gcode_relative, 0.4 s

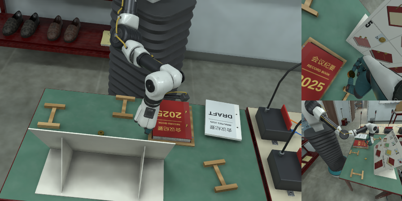R 396 -477 93, -48 44 -76, 40 -66 -64, 10, tips 17 29 106, 18 64 107, 6 45 64, -10 42 57, -22 41 52. Base. Camera 942 -1207 991, -45 60 -66, 74 67 11

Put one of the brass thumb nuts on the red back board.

G91 G1 X11.6 Y31.8 Z6.1 A8.1 B-7.5 C24.1 S6.6
